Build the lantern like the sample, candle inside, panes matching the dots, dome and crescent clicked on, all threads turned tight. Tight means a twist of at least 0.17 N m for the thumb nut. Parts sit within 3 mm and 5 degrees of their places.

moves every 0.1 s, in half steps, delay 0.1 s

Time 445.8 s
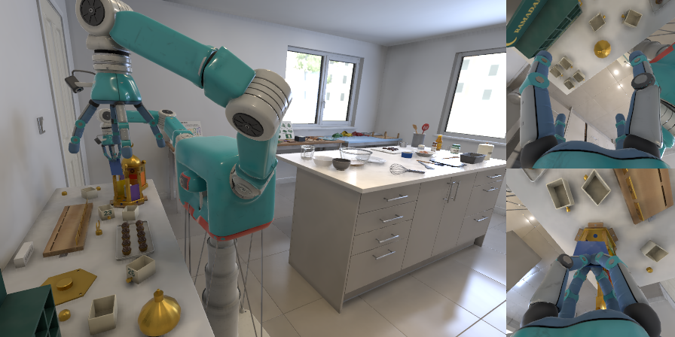C515 R330578559510600499434508575002t500493622i507500623m500508622r492500623e384531602 L439523370501600500445500583126t500573623i573500623m500427623r427500623e503501365

R502502516502498500500
R501500508
hold
hold
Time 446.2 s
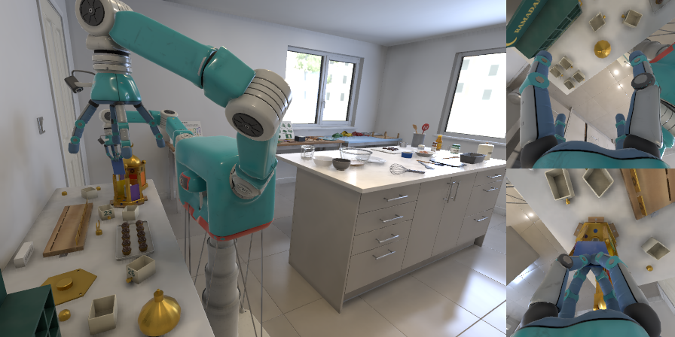C515 R330579561510599500434507574002t500493622i507500623m500508622r492500623e385531602 L439523370501600500445500583126t500573623i573500623m500427623r427500623e503501365

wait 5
R502500500500498500500
R502504500500496500500
R500508502498496498500
R500510502
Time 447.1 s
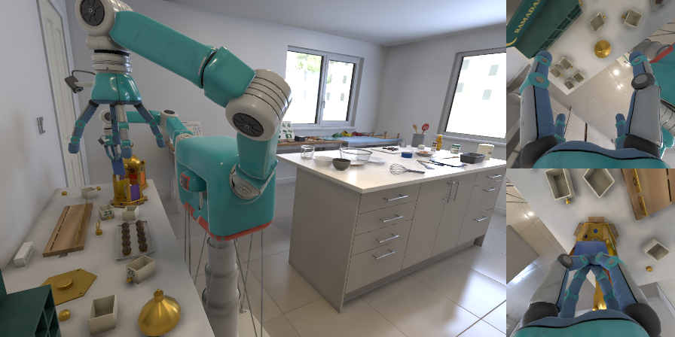C515 R331580561510599500432507573002t500493622i507500623m500508622r492500623e385531602 L439523370501600500445500583126t500573623i573500623m500427623r427500623e503501365

R500508502500496500500
R502508502
R502508502
R501506504
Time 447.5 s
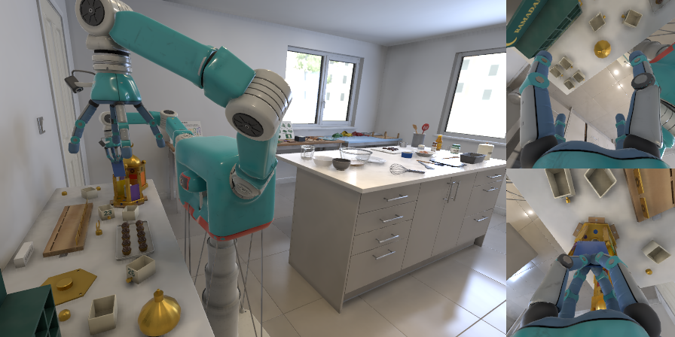C515 R331582561511599500431508572002t500493622i507500623m500508622r492500623e385531602 L439523370501600500445500583126t500573623i573500623m500427623r427500623e503501365

R501504504
R501502504
R500502502
R498502502
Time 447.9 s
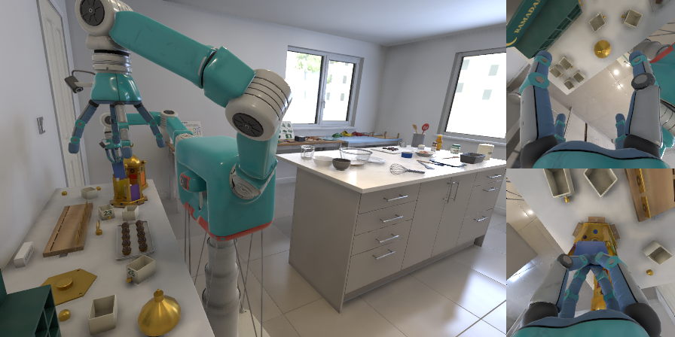C515 R330584562511599499431508572002t500493622i507500623m500508622r492500623e385531602 L439523370501600500445500583126t500573623i573500623m500427623r427500623e503501365

R498502500
R500502500501500504500
R504502499499500506500
R508502499499500508500
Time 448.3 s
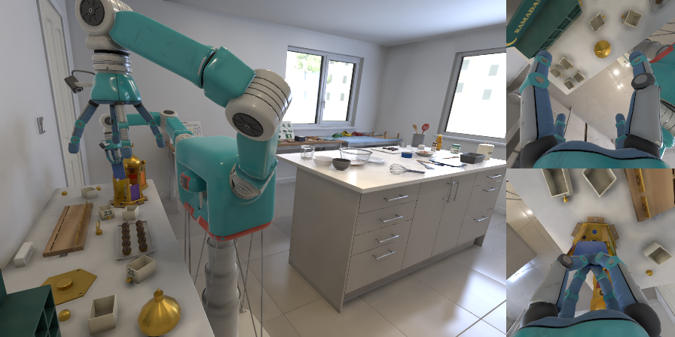C515 R330585562509600500431507572002t500493622i507500623m500508622r492500623e386531603 L439523370501600500445500583126t500573623i573500623m500427623r427500623e503501365

R508504499501500508500
R508504501501500508500
R508504501499500508500
R508506501499500508500e514508510
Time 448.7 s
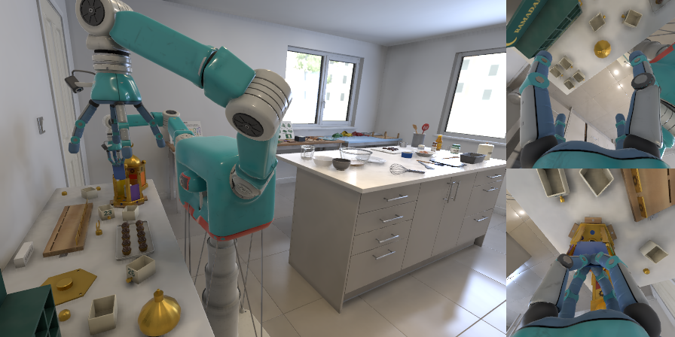C515 R331586562504600500430503572002t500493622i507500623m500508622r492500623e388531604 L439523370501600500445500583126t500573623i573500623m500427623r427500623e503501365

R506506501
R502504500500500502500
hold
hold
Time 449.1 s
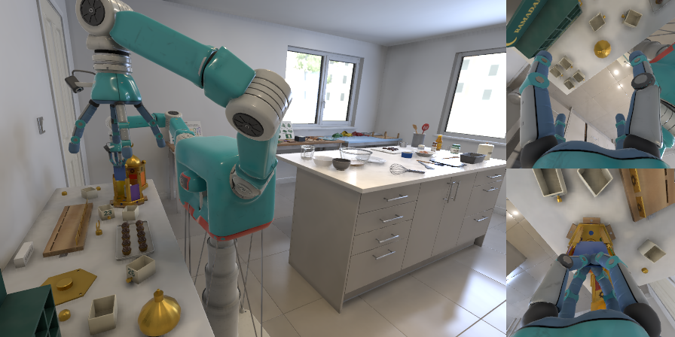C515 R332588562500600500430500572002t500493622i507500623m500508622r492500623e390532606 L439523370501600500445500583126t500573623i573500623m500427623r427500623e503501365

hold
R500512502
R500528502
R500552500
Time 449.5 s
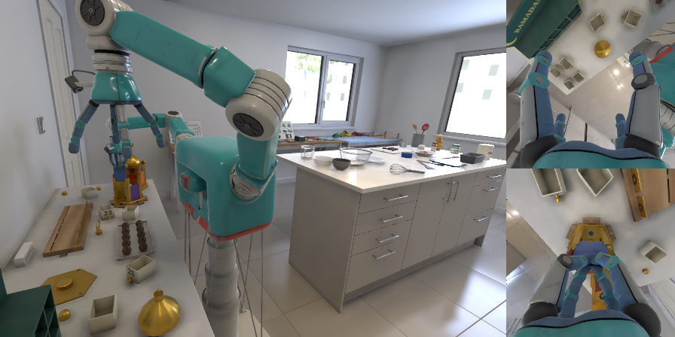C515 R332591562500600500430500572002t500493622i507500623m500508622r492500623e390532606 L439523370501600500445500583126t500573623i573500623m500427623r427500623e503501365

R500572500
R502578502
R502574502i477499484m501481488r522499485
R500554502i477499484m501481488r522499485
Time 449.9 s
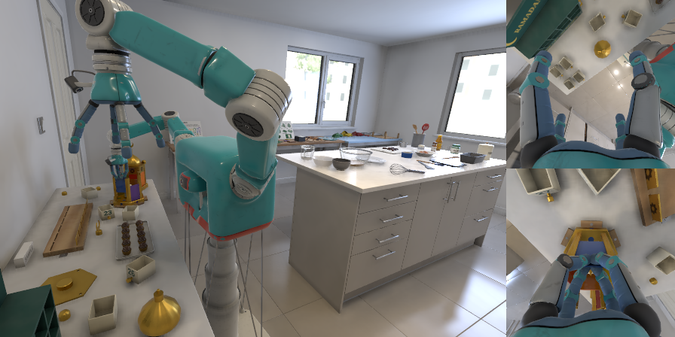C515 R332608562500600500430500572002t500493622i507500623m500508622r492500623e387532604 L439523370501600500445500583126t500573623i573500623m500427623r427500623e503501365

R500534500i477499484m501481488r522499485
R500520500i477499484m501481488r522499485
R502512502i477499484m501481488r522499485
R502510502i477499483m501481487r522499484
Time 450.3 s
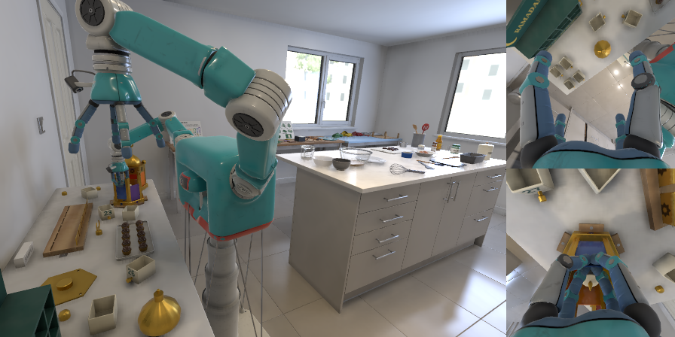C515 R332614562500600500430500572002t500493622i507500623m500508622r492500623e385533603 L439523370501600500445500583126t500573623i573500623m500427623r427500623e503501365

R500510500i477499484m501481487r522499484
R500510500i477499484m501481487r522499484
R500508502i477499484m501481488r522499485
R502504502i477499484m501481488r522499485
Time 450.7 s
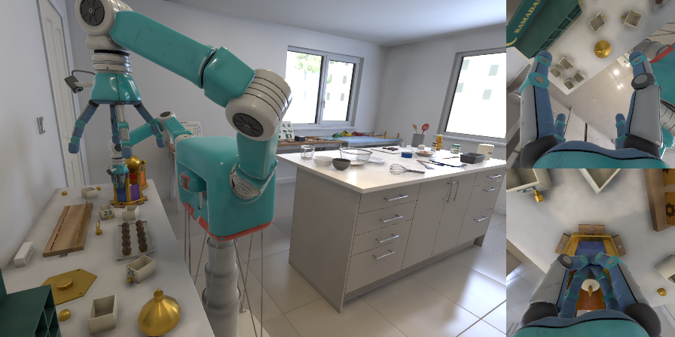C515 R332616562500600500430500572002t500493622i507500623m500508622r492500623e384533603 L439523370501600500445500583126t500573623i573500623m500427623r427500623e503501365

Ri477499484m501481488r522499485
Ri477499484m501481487r522499485
Ri477499484m501481487r522499485
Rt500510494i482499489m501486491r517499489
R500498500t500504498i494500497m500495497r506500497
R500496500t500499500i501500500m500501500r499500500
Rt500498500i502500500m500502500r498500500
R500494500t500497500i503500500m500503500r497500500
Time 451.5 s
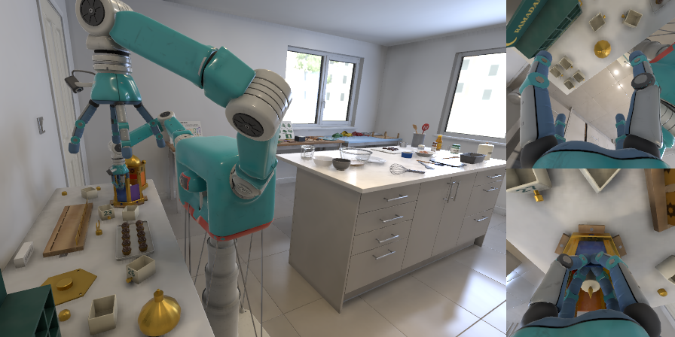C515 R332616562500600500430500572006t500491623i509500624m500510623r491500624e384533603 L439523370501600500445500583126t500573623i573500623m500427623r427500623e503501365

R500484500t500496500i504500500m500504500r496500500
R502472502t500487500i515500499m500513500r486500499
R502452502t500486500i516500499m500514500r486500499
R502432500500502500500t500490501i512500500m500510501r489500500
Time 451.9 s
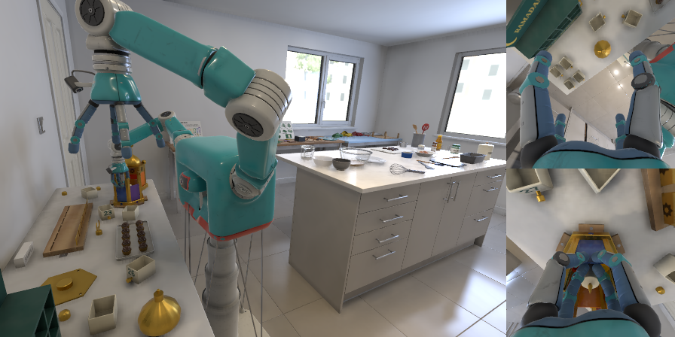C515 R332612562500600500430500572021t500482623i516500623m500517622r483500623e387533604 L439523370501600500445500583126t500573623i573500623m500427623r427500623e503501365

R501414496500508500500t500496500
R500410486500516500500t500499500i501500500
R502434459500522500500
R503470431500526500500
